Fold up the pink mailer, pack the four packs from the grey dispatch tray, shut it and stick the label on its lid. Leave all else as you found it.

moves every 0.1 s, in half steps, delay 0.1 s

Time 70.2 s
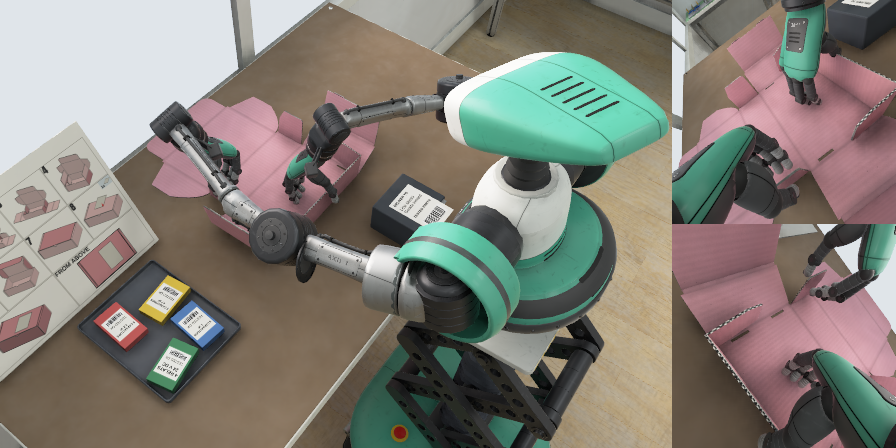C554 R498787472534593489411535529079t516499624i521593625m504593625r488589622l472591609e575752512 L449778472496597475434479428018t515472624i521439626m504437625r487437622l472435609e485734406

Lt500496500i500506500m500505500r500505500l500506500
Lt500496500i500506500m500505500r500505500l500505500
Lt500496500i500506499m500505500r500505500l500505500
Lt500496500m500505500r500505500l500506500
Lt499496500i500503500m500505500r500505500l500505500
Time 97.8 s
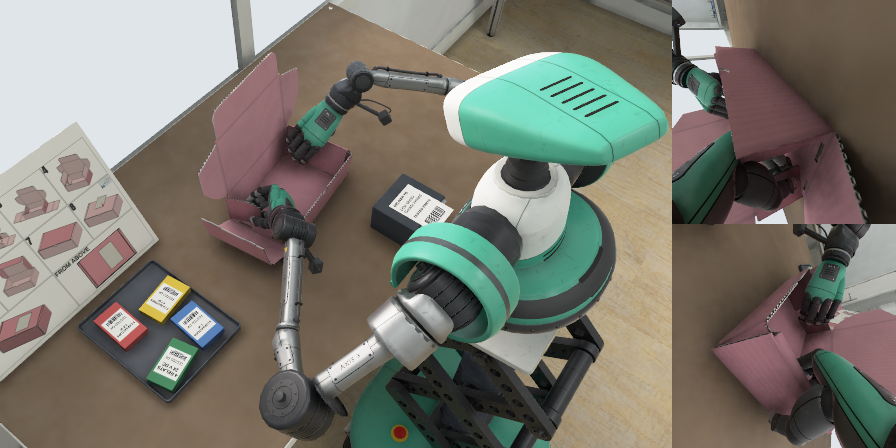C554 R492789508460589522451499413029t515526624i521570625m504569625r488565621l472567609e603757522 L467788459426561529455488411000t516463624i522449626m504451623r488455620l472451609e493756340

R503502508t501512498i499492499m500497500
R503502510502500502500t501512497i499491498m500496499
R503502512t501510498i499490498m500496499r500498499l500499500
R505500511t501509498i500489498m500495499r500497499l500498500
R505500509500500502500 Lm500503498
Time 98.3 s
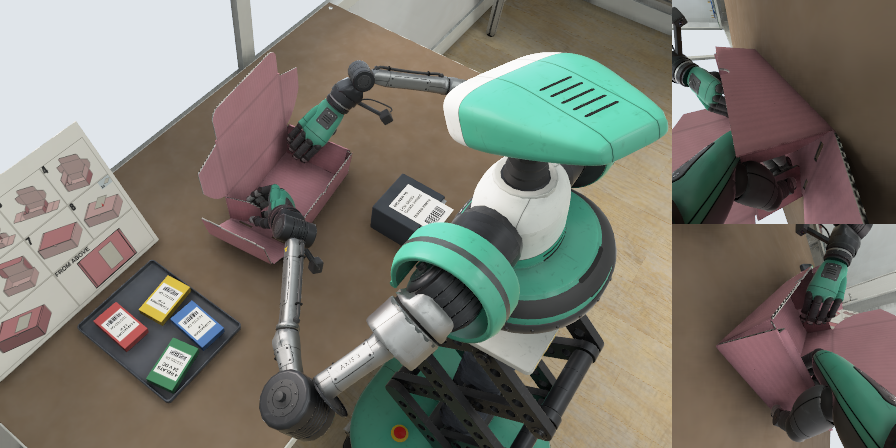C554 R493789509459589522451500413020t515533623i521569625m504567625r487565621l472566609e604757522 L467788459426561529455488411000t516463624i522449625m504451623r488454621l472451609e493756340

R503502508503500506500i500489498m500495499l500498500
R503502506505502511500t501508497i499489497m500494498l500498500
R502502504508502515500
R502502504510500515500
R502502504510500517500t501509498
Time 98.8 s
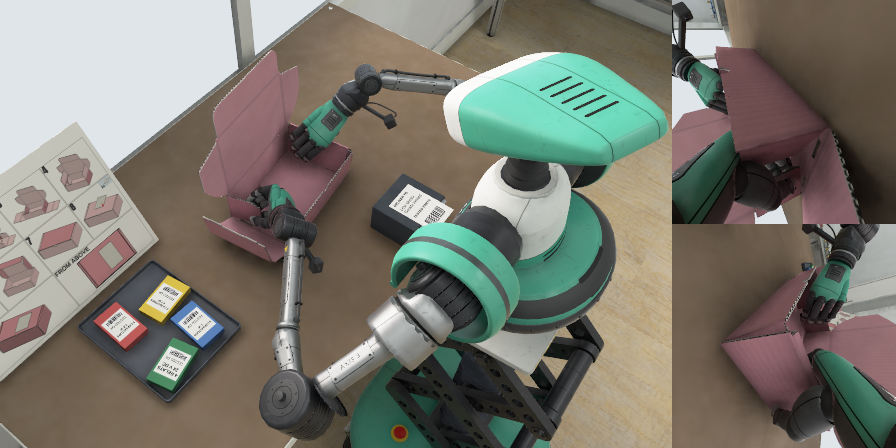C554 R494789510451583527452500412019t515533623i521567625m504566625r487563621l472563609e609758522 L467788459426561529455488411000t516463624i522449625m504451623r488454621l472451609e493756340

R502500504508502517500m501496499
R502500502508502517500
R500502502510500517500
R500502504510500515500
R500504502508500515500t500510497i500489498m500495499l500499500
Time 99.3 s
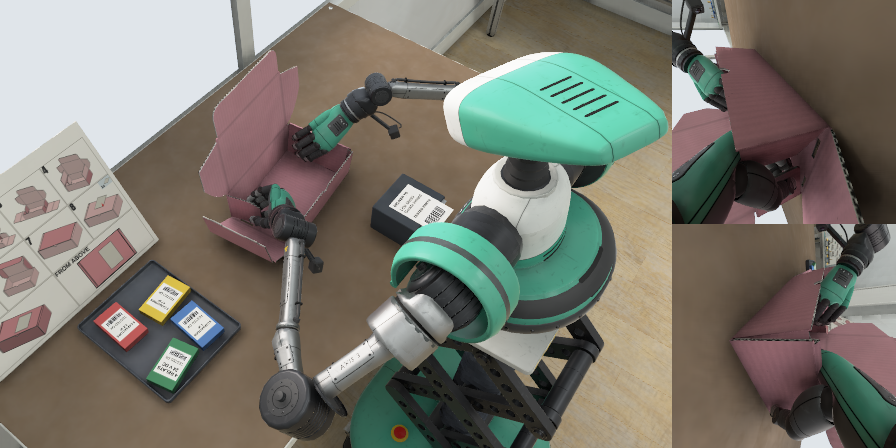C554 R493788510440573533451500413018t517533623i521567625m504565625r487563621l472563609e614760522 L467788459426561529455488411000t516463624i522449625m504451623r488454621l472451609e493756340

R502508502508500515500
R502510504508500515500t498511497l500499500 Lm501504497r501503498
R502512504508500515500t497512496l500499500
R502512504508498515500
R502514504
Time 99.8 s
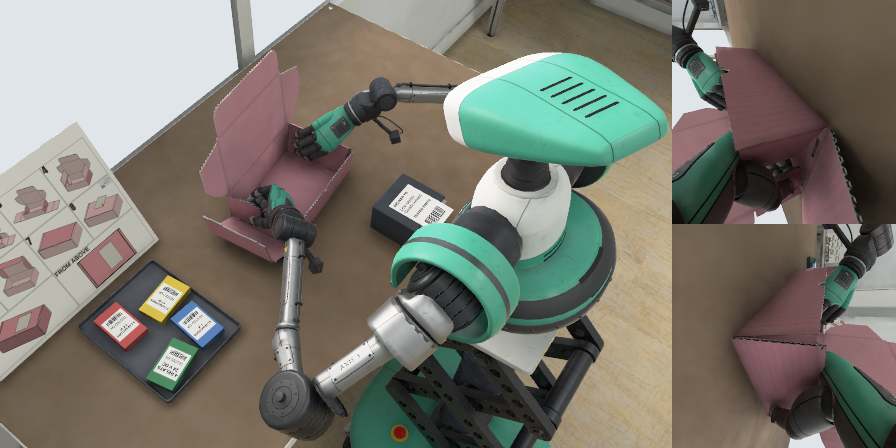C554 R493787510436568537450500413017t518533624i521565626m504563625r487562621l472561609e616760521 L467788459426561529455488411000t516463624i522449625m505451622r488454620l472451609e493756340

Rt499513496i499490497m500496499l500499500
hold
hold
R502514504500498502500t500522492i499485496m500494498r500499500
R502514504495498493500t501531486i499480493m500491496r500498500
R502512502493496491500t502531485
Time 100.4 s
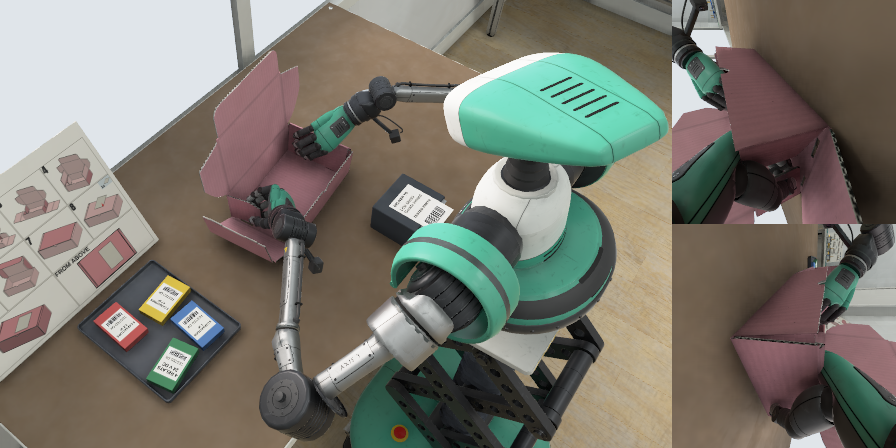C554 R493788510440571536450501413013t516535623i521563625m504562625r488561621l472560609e615760522 L467788459426561529455488411000t516463624i522449625m505451622r488454620l472451609e493756341

R502510500493496493500t504531485i500480492m500490496r500498500l500499500
R502508498496496496500r500497499
R502508496498498498500i499482493l500499500
R502508496
hold
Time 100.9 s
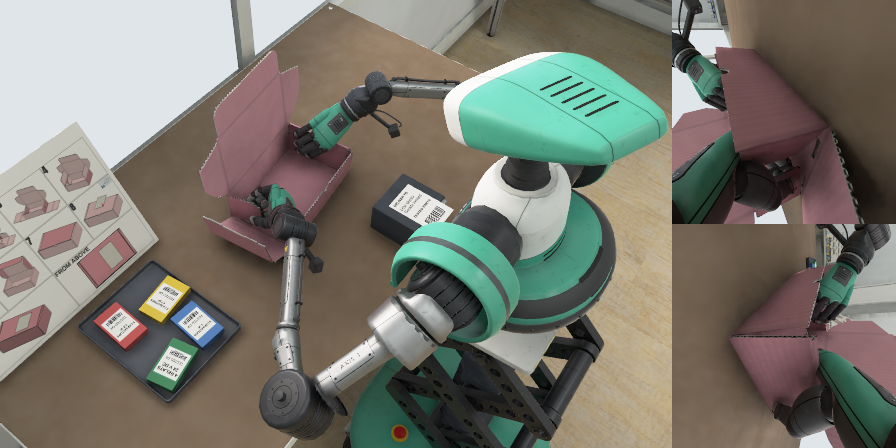C554 R494788511442575533450500413008t515537622i520561625m503560624r487560620l472559609e613759522 L467788459426561529455488411000t516463624i522449625m505451622r488454620l472451609e493756341

hold
hold
R500508496498498500500
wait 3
R500508496501498506500t506525489i500485495m501493498
R500508496505498511500t506523490i500486495m501494498
R500510498506498513500t505521491i500487495m501495498r500499500
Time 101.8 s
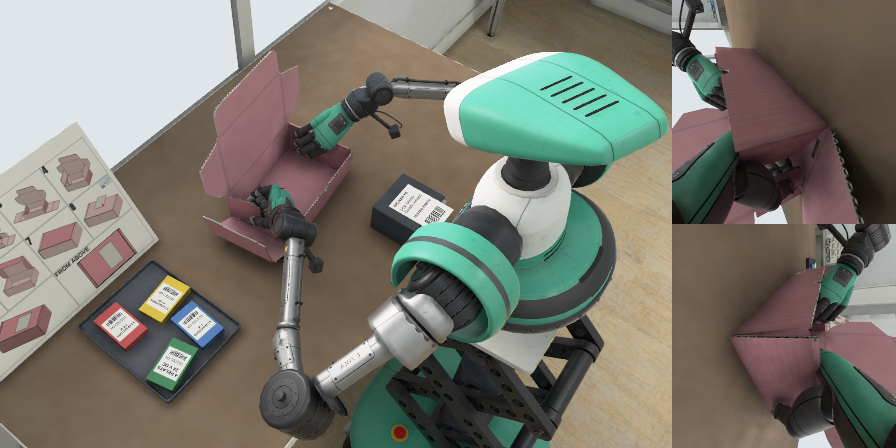C554 R493788511440572534451500413009t517537623i520561625m504560625r487560620l472559609e615760522 L467788459426561529455488411000t516463624i522449625m505451622r488454620l472451609e493756341

R500512498506498515500t504521492i500488496
R502512498508498515500t503520492i500489496
R502514498508498515500m500496498
R500518498506498515500t501520492i499490496m500496499
R502518498506498515500t498519492
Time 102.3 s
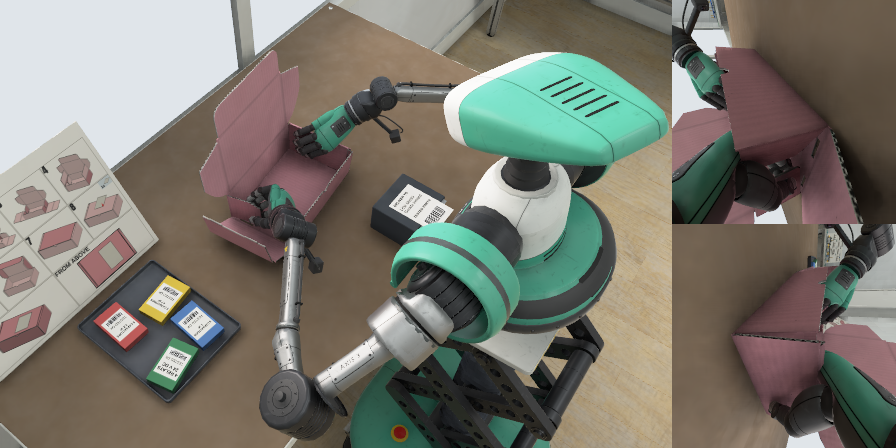C554 R493787511436567537450500413009t520535623i521560625m504560624r487559620l472559609e617760521 L467788459426561529455488411000t516463624i522449625m505451622r488454620l472451609e493756341

hold
hold
R500520500505496509500t499523491i500488496m500495498 Lt501483494i498512495
R502518500503496506500t500529486i500484494m500493497r501498500
R502516498500496504500t500530485
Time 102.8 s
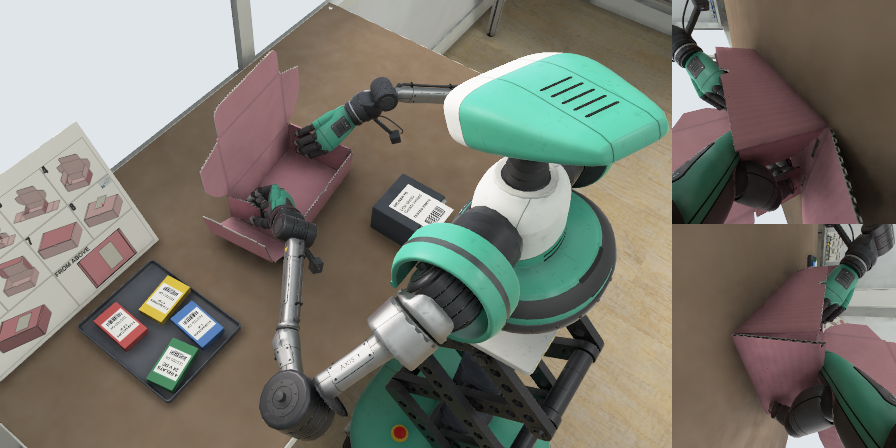C554 R493787511437568537450501414008t519536623i521559625m504559624r487559621l472559609e616760522 L467788459426561529455488411000t516463624i522450625m505451622r488454620l472451609e493756341

R502516498498496502500t501532484i499482493m500491496l500498500
R502514498498496500500i499484494r500498499
R502514498496496498500m501493497r500497499l500498500
R502512496496496496500
R502512496495496495500
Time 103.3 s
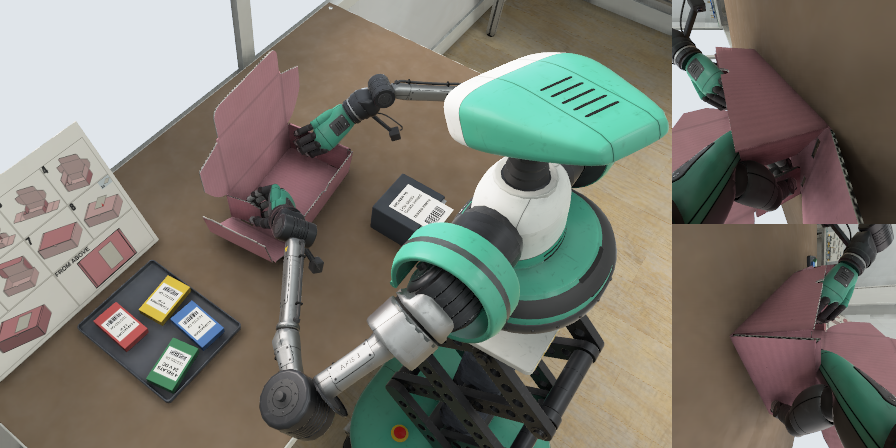C554 R493788511440572536450501414004t517538623i521556624m504557624r488557620l472557609e615760522 L467788459426561529455488411000t516463624i522450625m505451622r488454620l472451609e493756341

R502510496493496495500l501498499
R502510496493496493500
R502510496495498495500
hold
Rt505530485l500499500
